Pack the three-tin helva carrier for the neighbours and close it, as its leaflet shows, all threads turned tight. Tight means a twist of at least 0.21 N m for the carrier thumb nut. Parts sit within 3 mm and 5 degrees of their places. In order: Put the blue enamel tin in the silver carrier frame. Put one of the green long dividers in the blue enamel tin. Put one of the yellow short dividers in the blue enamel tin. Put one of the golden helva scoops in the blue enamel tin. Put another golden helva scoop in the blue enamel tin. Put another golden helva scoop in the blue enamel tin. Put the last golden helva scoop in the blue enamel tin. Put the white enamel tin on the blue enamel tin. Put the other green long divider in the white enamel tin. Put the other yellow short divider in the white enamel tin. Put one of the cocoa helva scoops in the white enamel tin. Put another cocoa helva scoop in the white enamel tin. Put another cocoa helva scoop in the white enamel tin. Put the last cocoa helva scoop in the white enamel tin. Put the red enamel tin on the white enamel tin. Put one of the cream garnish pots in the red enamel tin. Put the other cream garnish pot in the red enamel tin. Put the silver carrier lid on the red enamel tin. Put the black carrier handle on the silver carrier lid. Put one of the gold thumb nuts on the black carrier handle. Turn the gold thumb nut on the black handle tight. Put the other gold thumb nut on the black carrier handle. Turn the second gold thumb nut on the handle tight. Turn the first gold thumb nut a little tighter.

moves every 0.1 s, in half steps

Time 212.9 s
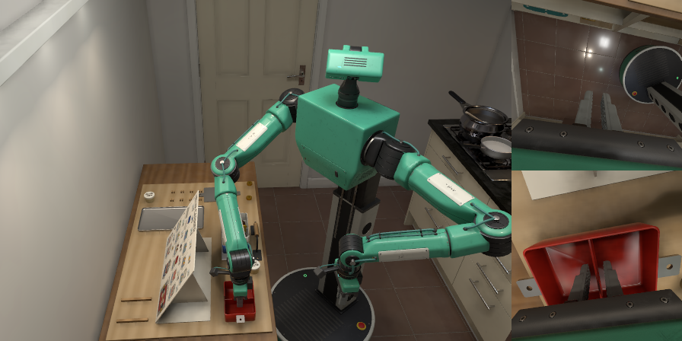C535 R494822496500600500492500600021e478732582 L575770459500600500491500600014e663689454

R499498504500500500478
hold
hold
hold
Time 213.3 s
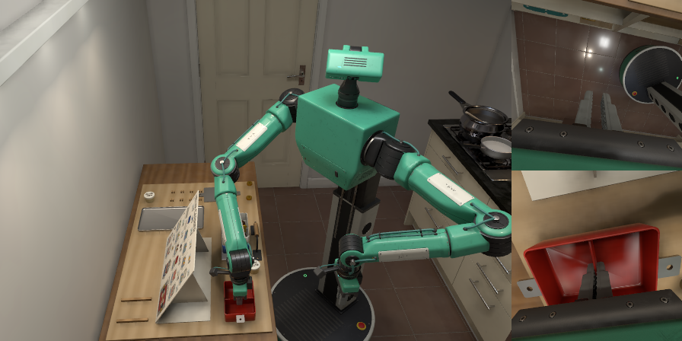C535 R494822496500600500492500600002e478732582 L575770459500600500491500600014e663689454

hold
hold
R501474503
R500448506
R495418517
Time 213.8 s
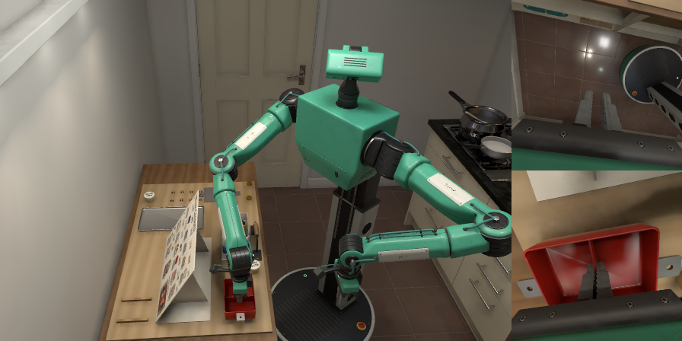C535 R494817496500600500492500600002e476730582 L575770459500600500491500600014e663689454

R493402536
R485390552
R482388563
R481392574
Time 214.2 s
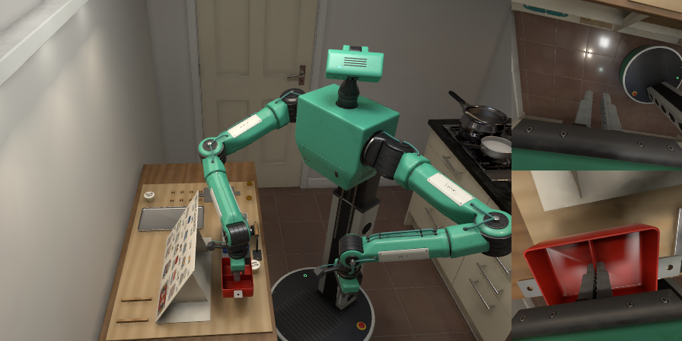C535 R491795505500600500492500600002e464718592 L575770459500600500491500600014e663689454

R478400583
R474414595
R470430608501498498500
R468452618
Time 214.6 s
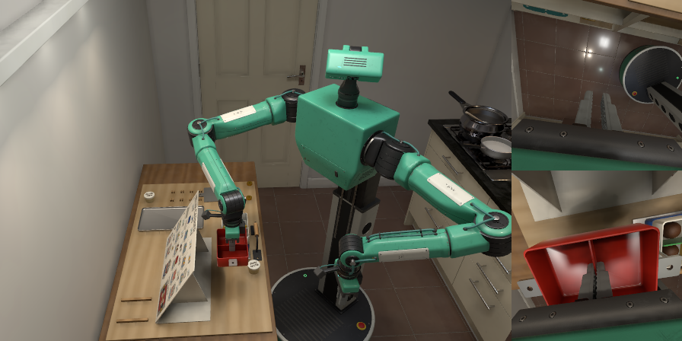C535 R485777524500600500492500600002e452707611 L575770459500600500491500600014e663689454

R466468626
R465484628e474478620
R465494628
R466500626
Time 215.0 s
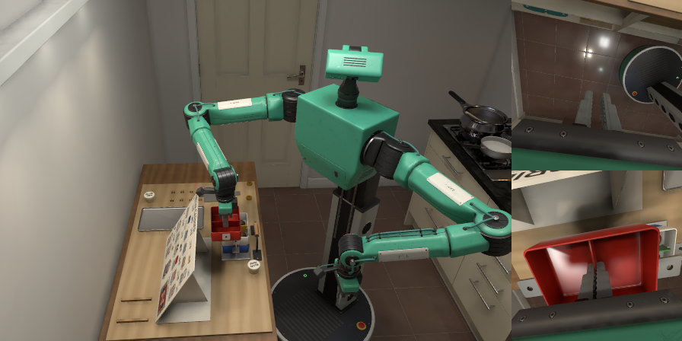C535 R478773550500600499491501600002e447703637 L575770459500600500491500600014e664689454

R468506620
R471516604
R478526583
R488534551
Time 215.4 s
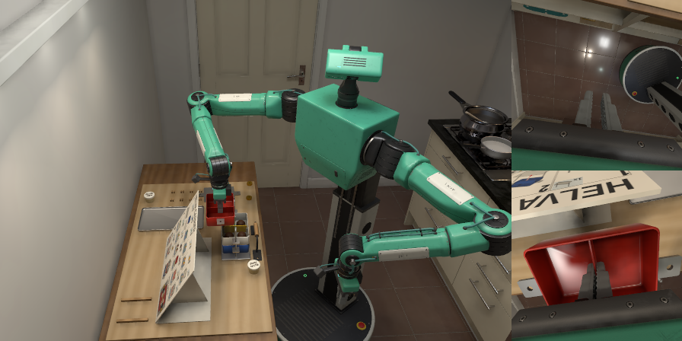C535 R472777572500600500491500600002e448703660 L575770460500600500491500600014e664689454

R495536523
R498522506
hold
hold
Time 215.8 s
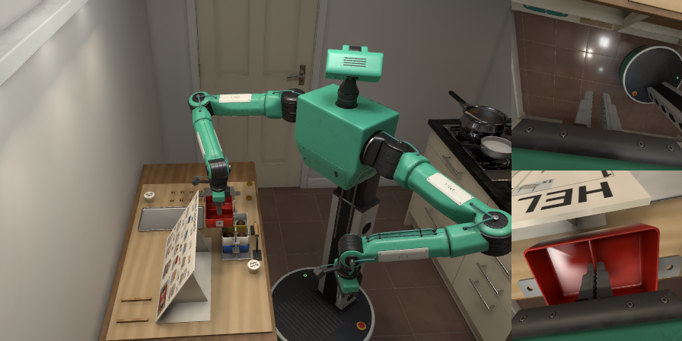C535 R471782574500600500491500600002e448705662 L575770459500600500491500600014e663689454

hold
hold
hold
R520498504
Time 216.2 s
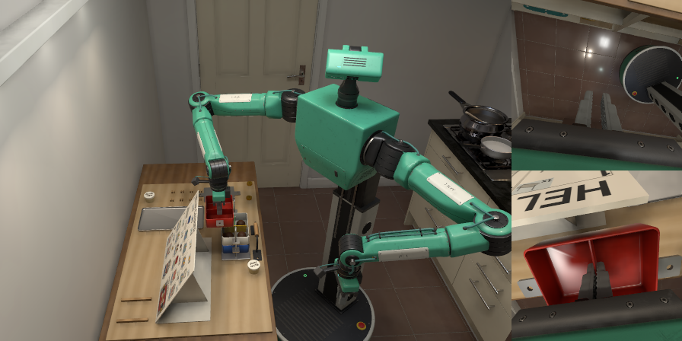C535 R471782575500600500491500600002e448705662 L575770460500600500491500600014e663689454

R540498506499500502500
R556498508e498504487
R563498508e497504482
R554502507498500499500e499506483
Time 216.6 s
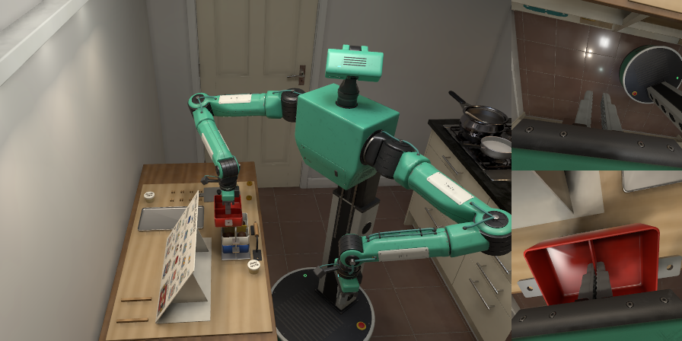C535 R481782576499600500491500600002e448706660 L575770459500600500491500600014e663689454

R540508506
R522514505
R510518503
R501512503
